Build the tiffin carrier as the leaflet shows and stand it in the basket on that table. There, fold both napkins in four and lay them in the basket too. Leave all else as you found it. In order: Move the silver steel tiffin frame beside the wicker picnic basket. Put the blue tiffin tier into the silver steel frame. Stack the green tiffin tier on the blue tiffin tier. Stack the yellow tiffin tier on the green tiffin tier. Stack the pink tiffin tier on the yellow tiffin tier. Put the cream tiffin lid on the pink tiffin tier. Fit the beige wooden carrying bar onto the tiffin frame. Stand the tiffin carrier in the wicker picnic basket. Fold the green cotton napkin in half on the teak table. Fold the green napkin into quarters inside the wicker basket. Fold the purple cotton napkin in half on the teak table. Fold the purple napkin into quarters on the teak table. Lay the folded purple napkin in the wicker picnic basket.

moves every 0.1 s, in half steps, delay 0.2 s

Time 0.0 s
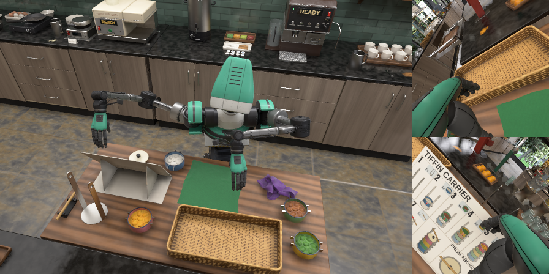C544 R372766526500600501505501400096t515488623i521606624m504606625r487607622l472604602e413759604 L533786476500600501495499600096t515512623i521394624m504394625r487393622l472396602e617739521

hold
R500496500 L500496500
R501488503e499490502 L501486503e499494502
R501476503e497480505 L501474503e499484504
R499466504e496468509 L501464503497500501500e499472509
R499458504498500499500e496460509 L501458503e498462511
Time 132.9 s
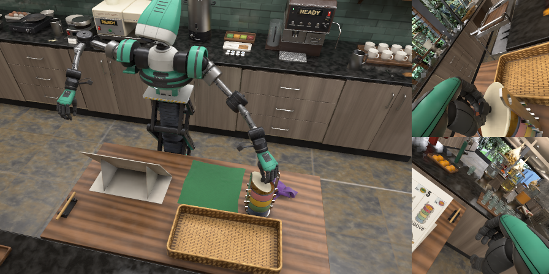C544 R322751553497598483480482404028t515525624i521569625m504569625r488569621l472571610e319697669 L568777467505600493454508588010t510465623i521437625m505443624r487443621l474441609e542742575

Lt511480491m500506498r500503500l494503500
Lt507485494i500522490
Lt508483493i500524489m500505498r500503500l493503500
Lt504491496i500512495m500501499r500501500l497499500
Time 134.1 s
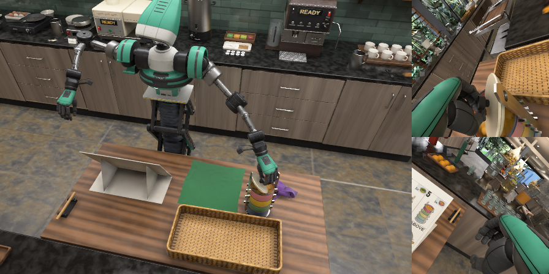C544 R322751553497598483480482404028t515525624i521569625m504569625r488569621l472571610e319697669 L568780467504600493454508588000t516458619i520441623m505445622r487440621l476441608e542742575

Lt501530503i501492501m500489501r500491500l497489500
Lt504524501i501496500m500493501r500494500l496491500
Lt506516500i501497500l494491500
Lt507510500i501497500l493491499
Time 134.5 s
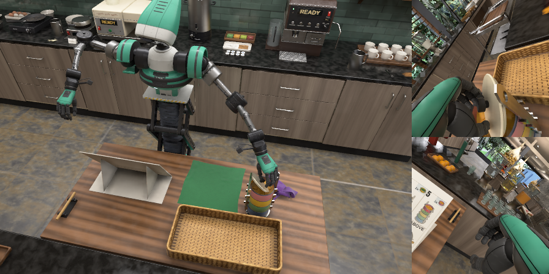C544 R322751554497598483480482404028t515525624i521569625m504569625r488569621l472571610e319697669 L568779467505600493454508588045t511486623i520424625m504426625r488425622l476426609e542742575

Lt506499501i501500501l495497500
Lt504490501l497500500
Lt504488500i501507499m500503499
Lt504472497i500516497m500507498
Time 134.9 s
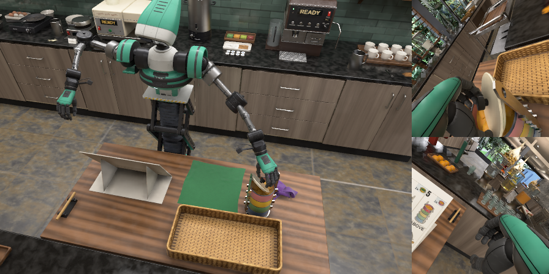C544 R322751553497598483480482404028t515525624i521569625m504569625r488569621l472571610e319697669 L568779467505600493454509588056t512494624i520421626m504424625r487423621l475420609e542742575

Lt506460489i500523494m500511497
Lt505469492i500515497m500507499
L503502499t501513503i501491503m500496502r500503500l498502500
L501492498t498530507i501480504m500490502r500499500l498500500
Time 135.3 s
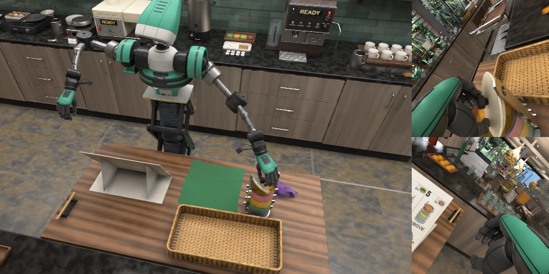C544 R322751553497598483480482404028t515525624i521569625m504569625r488569621l472571610e319697669 L568779467505600493454508588009t516460619i520439622m504433623r487423621l474421609e542743575

L499486497t498530506i501480503r500499500
L501490498t501521502i500490500l497498500
Lt501511501i500499500
Li500503500
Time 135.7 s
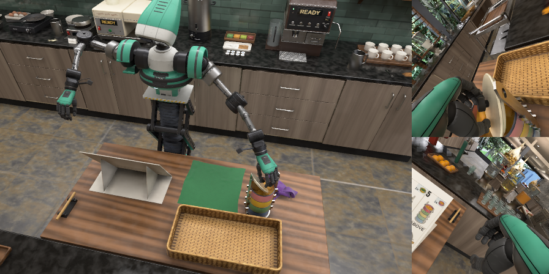C544 R322751553497598483480482404028t515525624i521569625m504569625r488569621l472571610e319697669 L567778466505600493454508588046t514484624i521421626m504424625r487423621l473422609e542742575

L500500500t501500500i500504500
L500496500t502497500l498498499
L498488499t502495500i500503500
L498482496t502495500
